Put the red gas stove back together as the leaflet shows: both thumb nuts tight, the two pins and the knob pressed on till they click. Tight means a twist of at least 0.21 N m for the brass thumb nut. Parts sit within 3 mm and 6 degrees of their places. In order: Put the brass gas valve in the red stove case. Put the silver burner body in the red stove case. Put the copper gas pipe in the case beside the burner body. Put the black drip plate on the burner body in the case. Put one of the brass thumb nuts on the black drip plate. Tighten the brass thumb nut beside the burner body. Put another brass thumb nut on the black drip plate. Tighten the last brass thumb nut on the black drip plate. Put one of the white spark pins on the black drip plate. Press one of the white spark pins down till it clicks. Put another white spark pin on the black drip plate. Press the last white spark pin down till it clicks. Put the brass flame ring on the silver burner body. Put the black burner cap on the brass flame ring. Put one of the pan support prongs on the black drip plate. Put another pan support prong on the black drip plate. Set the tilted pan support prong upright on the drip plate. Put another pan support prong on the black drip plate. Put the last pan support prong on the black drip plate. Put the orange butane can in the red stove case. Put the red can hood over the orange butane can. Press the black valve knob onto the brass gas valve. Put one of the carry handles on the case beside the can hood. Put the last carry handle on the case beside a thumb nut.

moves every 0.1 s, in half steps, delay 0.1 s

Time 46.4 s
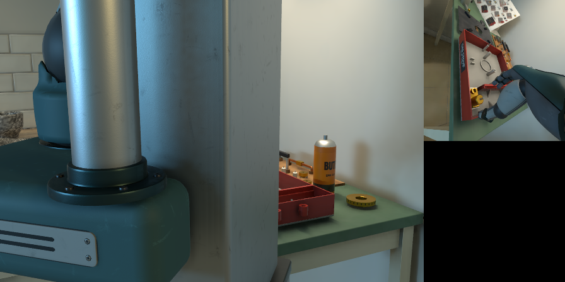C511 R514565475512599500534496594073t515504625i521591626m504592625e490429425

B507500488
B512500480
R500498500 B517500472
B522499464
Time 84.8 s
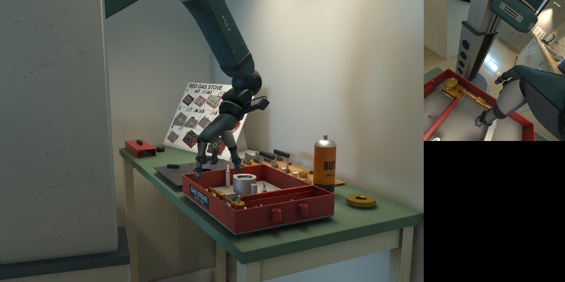C511 R502563502516597482407508463053t515501624i515595626m506543574e474444487

R477482558496542453500t500510490i500489490
R475496565502552448500t501512486i501490487
R477502566508556450500t501508497i500497499m500500499
R479502565512560456500t500500498i500499495m501500500
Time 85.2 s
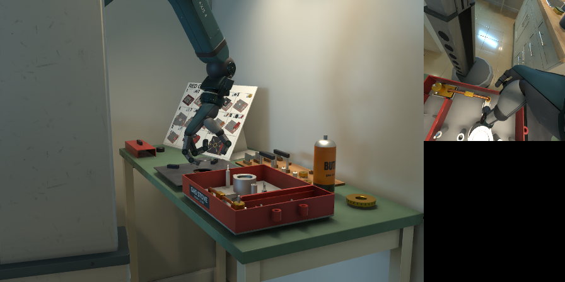C511 R497560514540588472408539492033t516514613i516581614m506543574e465439489

R482502562519562462500t499499497i500499498m501500500
R485502560524564466500t499504495i500496498m500500499
R487500561526566471500t500501495i500498495m499500500
R485500560531566476500t500500501i500499499
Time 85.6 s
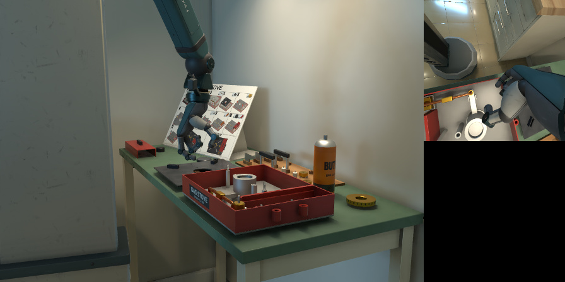C511 R492560529547580462434560545029t515516610i516578612m506543573e456435492

R484500562533566481500t500502501i500496498m500500498
R485498560536566486500t500499501i500501500m500500501
R483498560538566491500t500503499i500497498m500500499
R483498558541566496500t501506498i501495498m500500497
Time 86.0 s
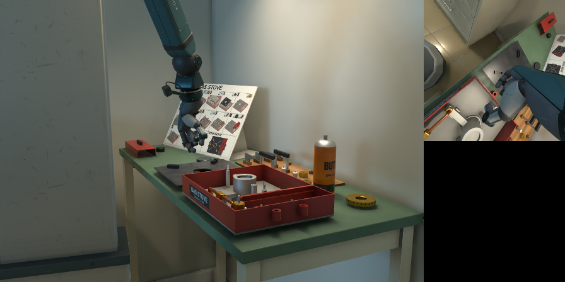C511 R489560541538584461468551580029t515516611i516577610m506543573e453433492

R483498558542564501500t500499496i500502498m500500501
R482500555544560506500
R483506553546558508500t500496498
R485520548544554512500
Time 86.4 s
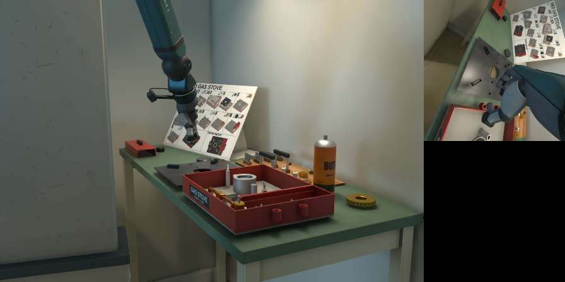C511 R484561555517596479516518597030t516516607i516578608m506543574e450432493

R490552537536540512500
R495580523525526508500
R496578513513512504500
R497558503
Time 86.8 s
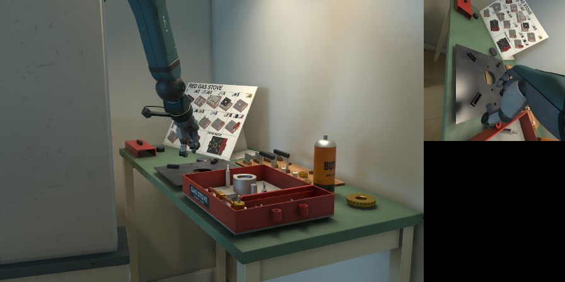C511 R482573561508600495535502593031t516516607i516579608m506543574e452439499

R499530497
R501510498
hold
hold
R500516500
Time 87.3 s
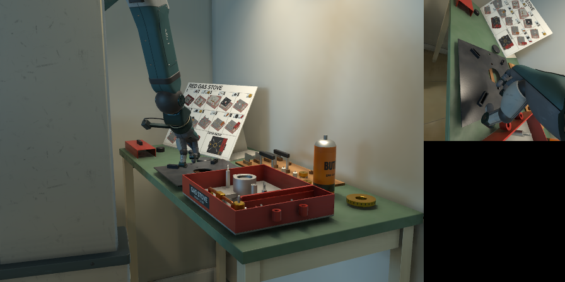C511 R482578561508600496536501593031t516516607i516579608m506543574e454445503

R500532500
R500540500
R500538500
R500532500
